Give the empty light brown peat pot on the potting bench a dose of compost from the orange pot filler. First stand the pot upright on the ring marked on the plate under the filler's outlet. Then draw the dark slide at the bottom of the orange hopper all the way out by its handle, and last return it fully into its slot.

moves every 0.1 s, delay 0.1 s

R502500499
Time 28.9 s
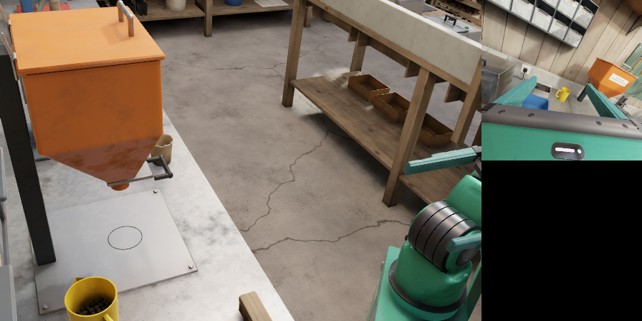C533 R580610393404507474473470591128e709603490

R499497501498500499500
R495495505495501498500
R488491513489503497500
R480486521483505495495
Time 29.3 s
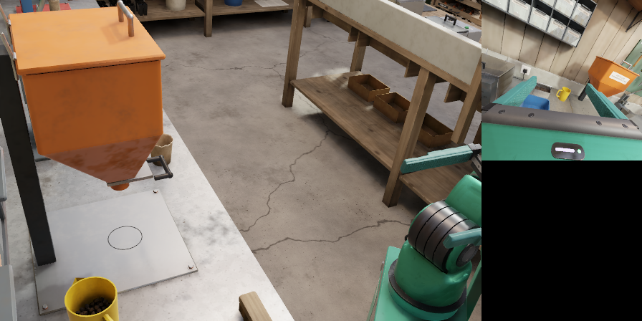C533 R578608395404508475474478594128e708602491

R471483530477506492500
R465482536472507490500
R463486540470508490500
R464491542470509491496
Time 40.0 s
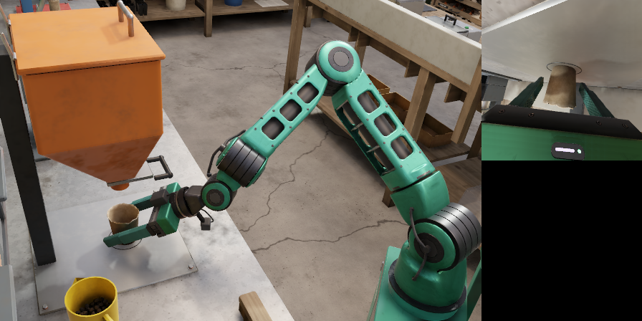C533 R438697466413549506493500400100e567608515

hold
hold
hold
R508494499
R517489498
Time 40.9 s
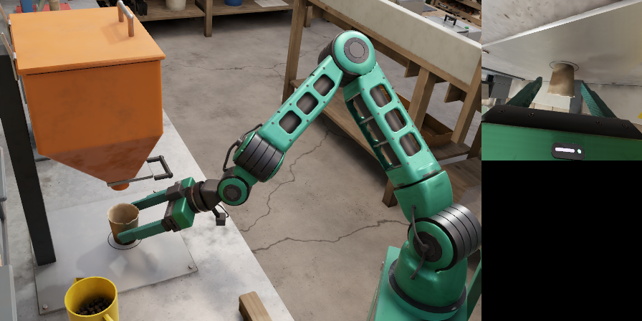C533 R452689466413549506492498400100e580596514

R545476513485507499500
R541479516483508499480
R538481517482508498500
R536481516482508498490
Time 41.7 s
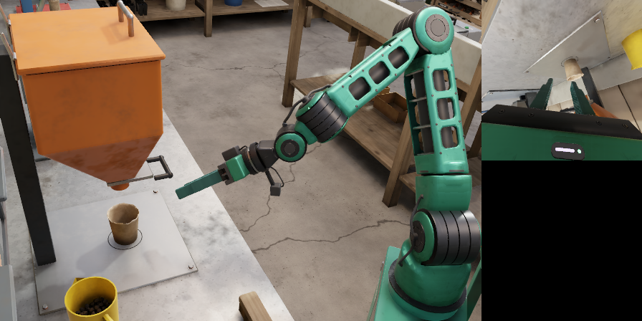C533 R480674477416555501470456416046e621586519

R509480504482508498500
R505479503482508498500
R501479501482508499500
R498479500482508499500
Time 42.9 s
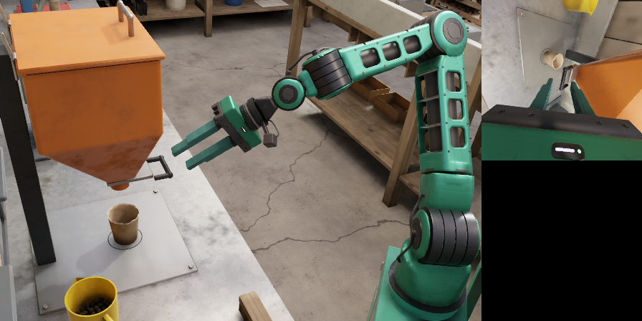C533 R477652477419557489446419476046e627590525

hold
hold
R499501499500500500497
R494504499500500500495
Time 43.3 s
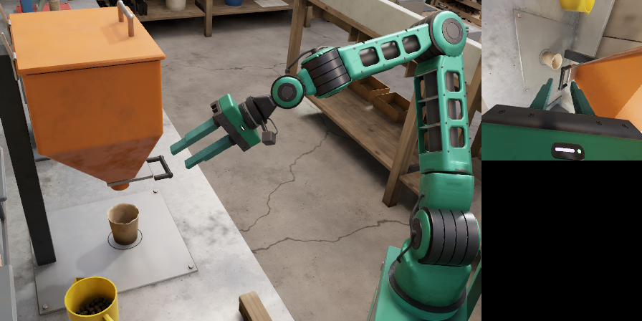C533 R477652477419558488446419476046e626590525

R489507498501500501500
R485510498501500501496
R483511497
R483511498
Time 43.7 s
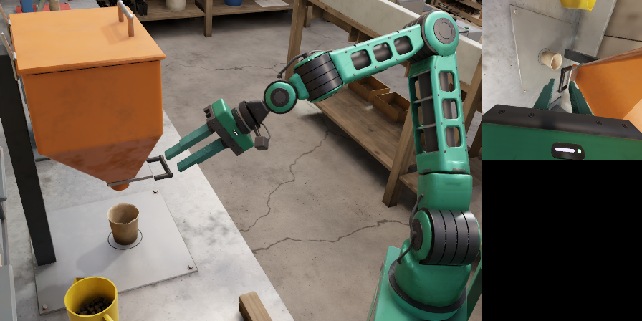C533 R471656477419557489446419476037e619591525

R487508498
R492505499
R497501499
hold
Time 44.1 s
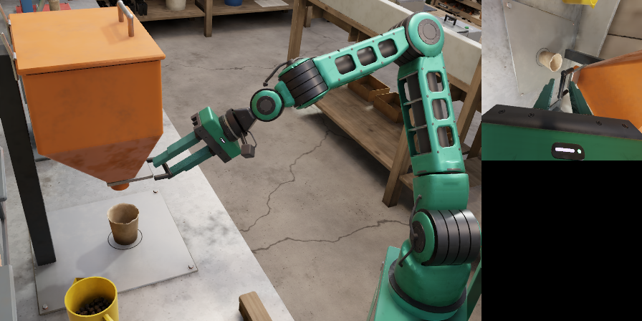C533 R466660476419557489446419476037e613592525

hold
R502498500500500500463
hold
hold
R501498500
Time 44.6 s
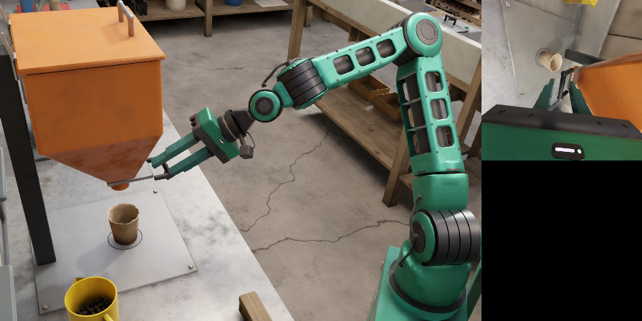C533 R466660476419557489446419476037e613592525

hold
hold
hold
R504498501
R507498502
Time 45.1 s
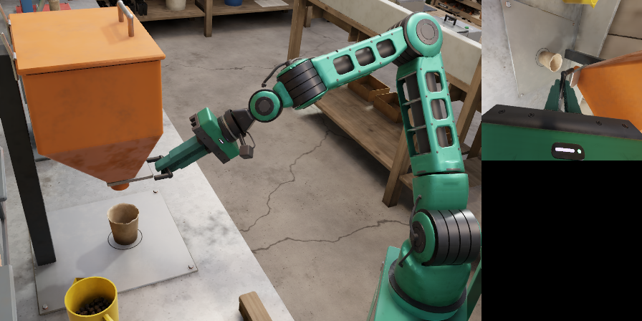C533 R466660476419557489446419476012e613592525

R511498504
R515498506
R517498507
R517498507
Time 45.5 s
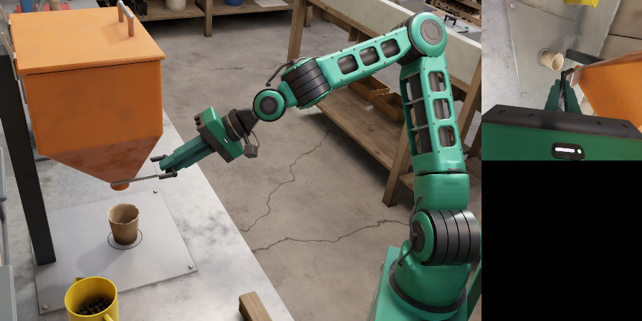C533 R470660478419557489446419476012e618592526

R518498507e504509511
R518498507
R515498506
R512498504
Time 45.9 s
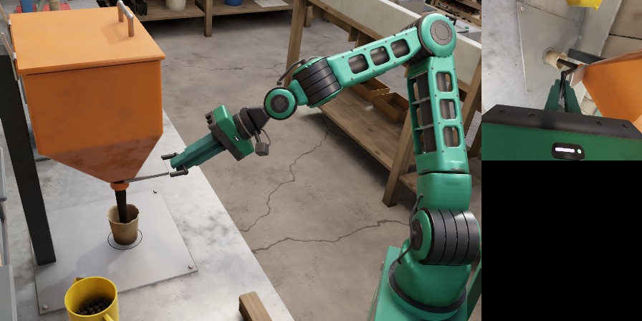C533 R475660480419557489446419476012e624593528

hold
R506498502
hold
hold
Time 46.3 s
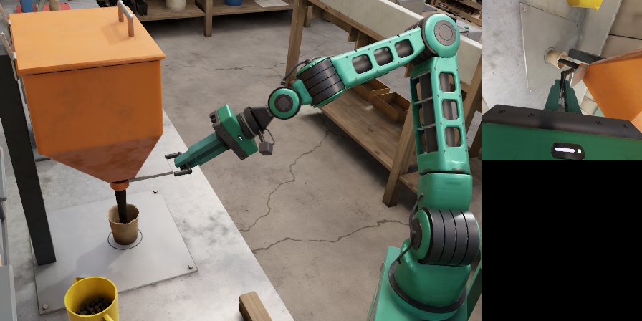C533 R476660480419557488447419476012e625593528

hold
hold
hold
hold
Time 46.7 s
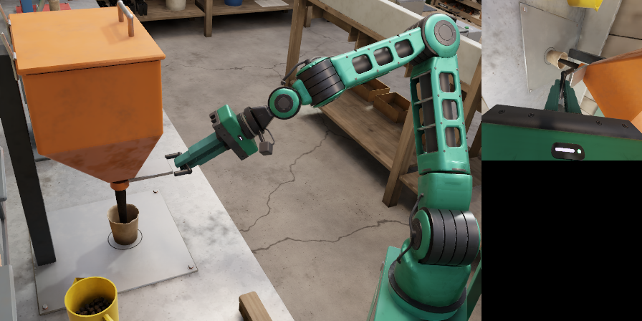C533 R476660480419557488447419476012e625593528

hold
hold
hold
hold
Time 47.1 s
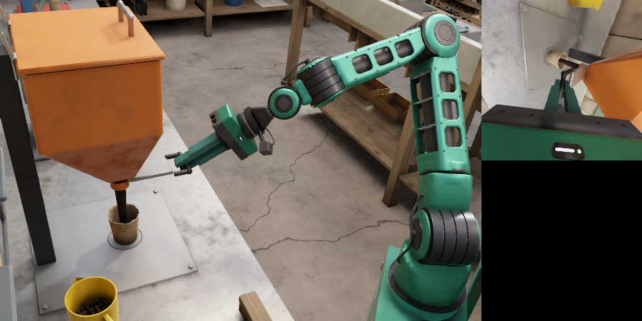C533 R476660480419557488447419476012e625593528

hold
hold
hold
hold
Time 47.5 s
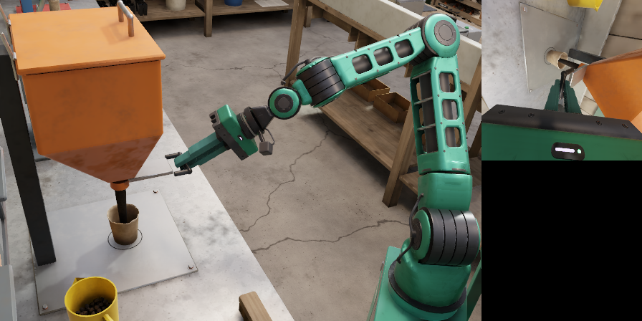C533 R476660480419557488447419476012e625593528

hold
hold
hold
hold
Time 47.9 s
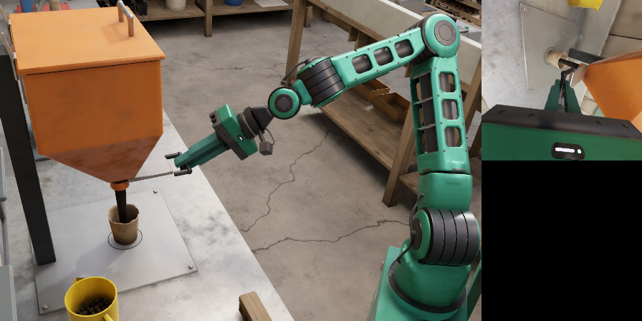C533 R476660480419557488447419476012e625593528

hold
hold
hold
hold
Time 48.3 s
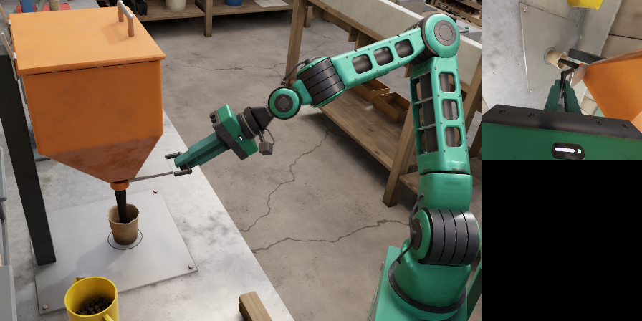C533 R476660480419557488447419476012e625593528

hold
hold
hold
hold
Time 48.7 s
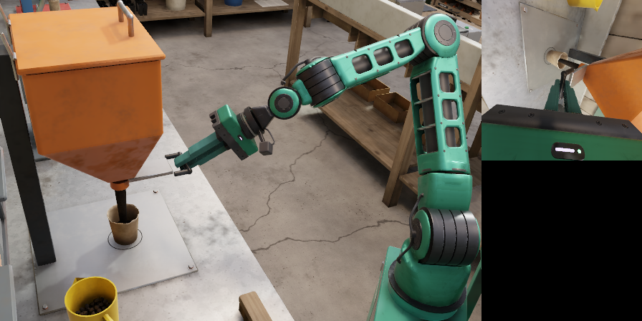C533 R476660480419557488447419476012e625593528

hold
hold
hold
hold
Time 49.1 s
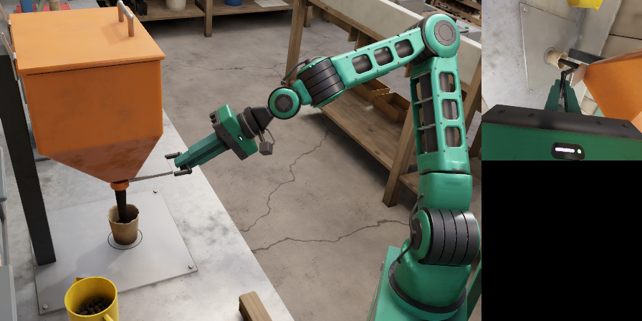C533 R476660480419557488447419476012e625593528

hold
hold
hold
hold
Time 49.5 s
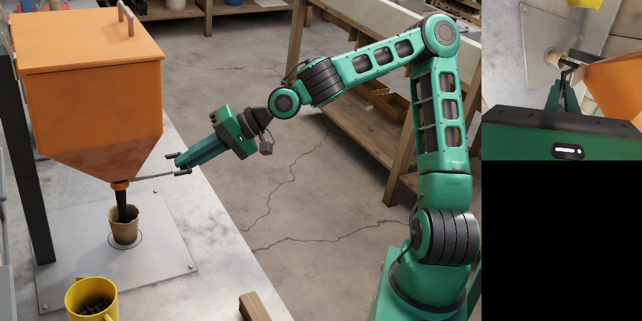C533 R476660480419557488447419476012e625593528

hold
hold
hold
hold
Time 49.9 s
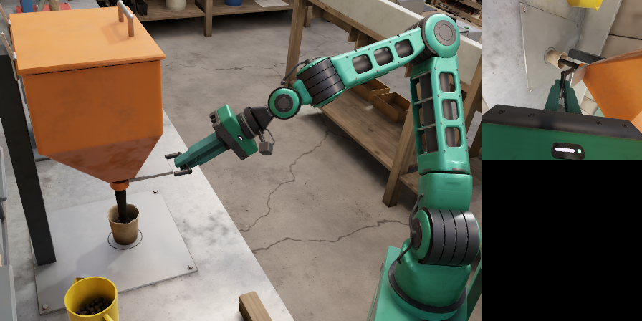C533 R476660480419557488447419476012e625593528

hold
hold
hold
hold
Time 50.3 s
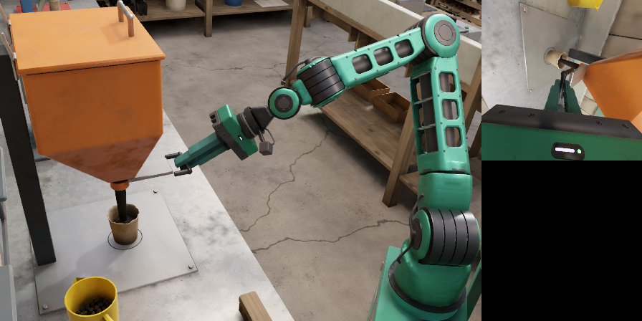C533 R476660480419557488447419476012e625593528

R504498501
R500498500
R494498497
R489498495
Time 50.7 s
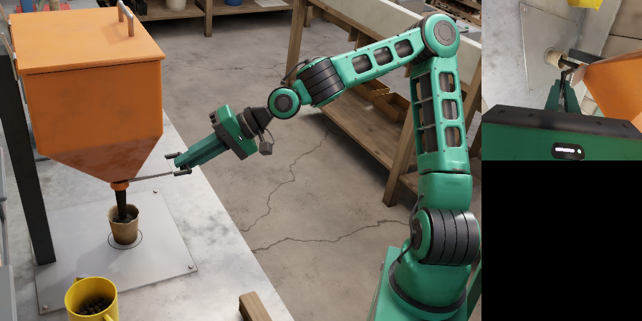C533 R475660480419557488447419476012e623593528

R487498494
R487498494
R486498493
R486498493
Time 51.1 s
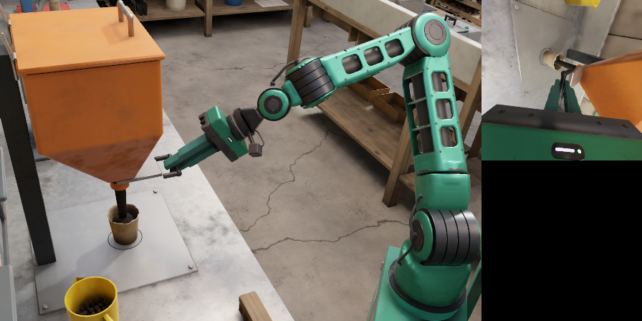C533 R469660477419557488446419476012e616592526

R490498495
R494498497
hold
hold
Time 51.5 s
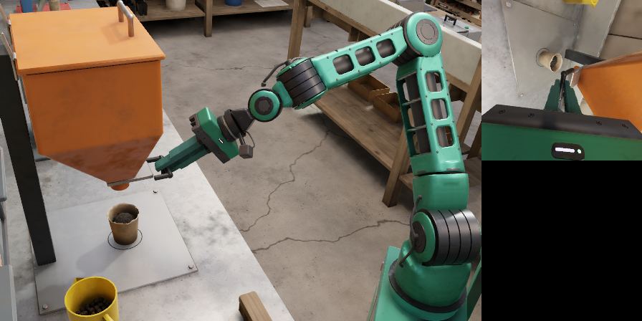C533 R466660476419558489446420476012e613592525

R496497497500500502534
hold
hold
hold
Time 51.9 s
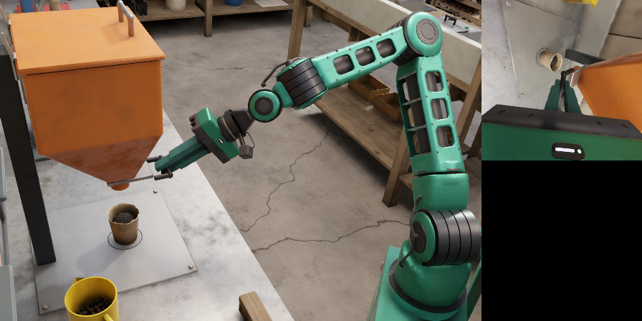C533 R466660476419558489446420475012e613591524

R498499499
hold
R503498500500499500507
R511494501
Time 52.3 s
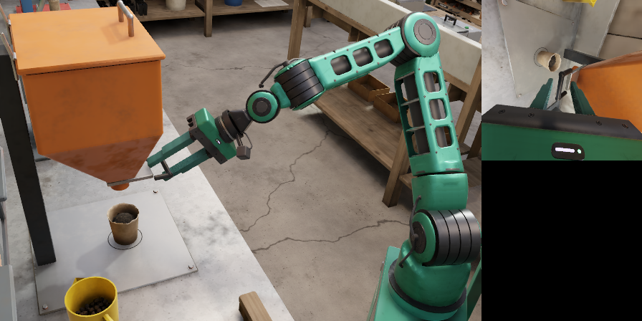C533 R464660475419557489447419475052e612592525

R520489503500500500515
R531481505e521500504
R537476505500500500516e528500504
R540471505e532500503
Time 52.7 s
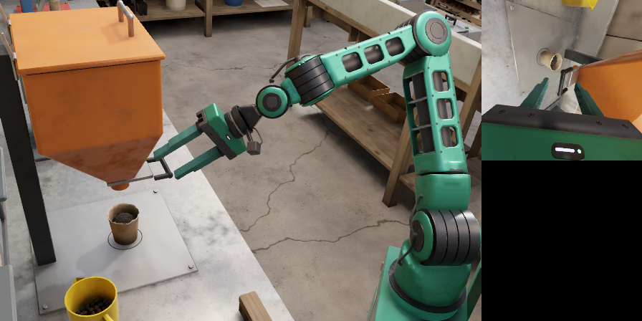C533 R473655477419557489447419475081e625590525

R539472504500500500506
R530478503
R522485502
R511492500
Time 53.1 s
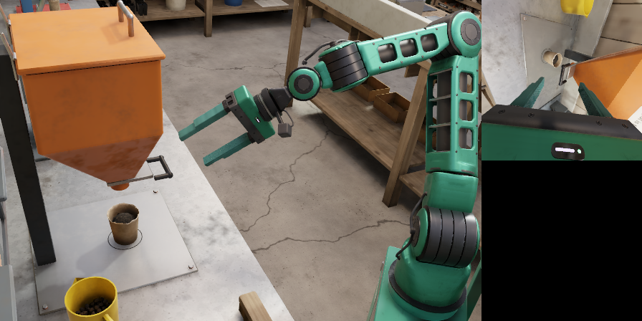C533 R487645479419557489447419475090e639590524

hold
hold
hold
hold
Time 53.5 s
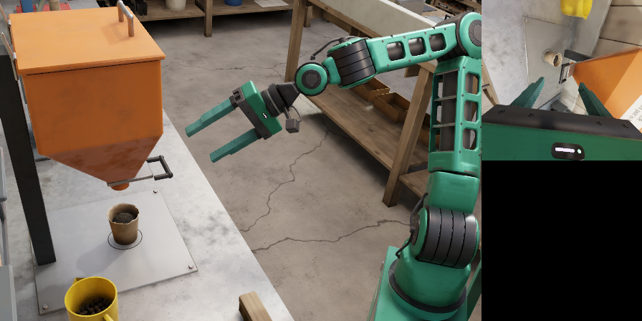C533 R488644479419557489447419475090e640590524

hold
hold
hold
hold
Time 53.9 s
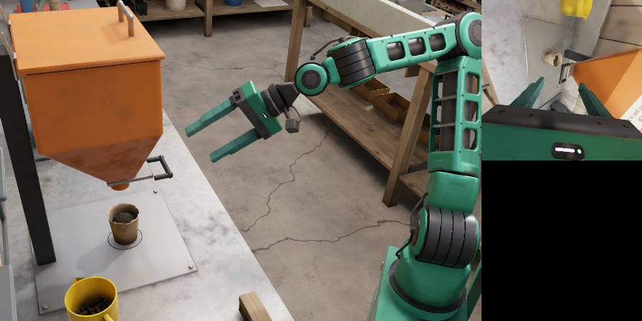C533 R488644479419557489447419475090e640590524

hold
hold
hold
hold
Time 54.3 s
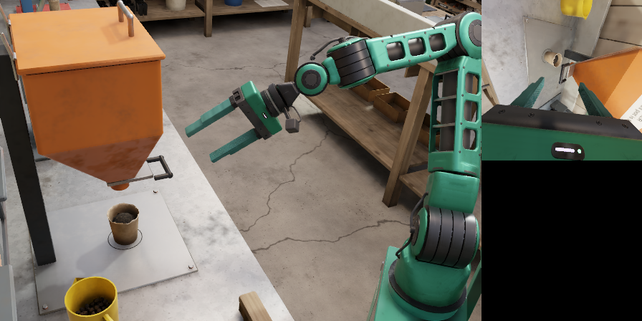C533 R488644479419557489447419475090e640590524

done
